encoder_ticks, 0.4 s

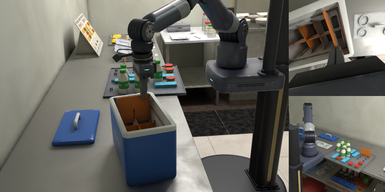R joints -44 61 41 0 78 33, 510 440 202, 1 0 -100, 19 -98 0, 2. Torso joints 582. Base. Camera 548 1459 629, -4 -92 -39, -100 6 -4
1543,2738,2510,2046,2940,2426,2,582,0,0,2048

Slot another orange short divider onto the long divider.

1543,2782,2543,2046,2863,2426,0,582,0,0,2048
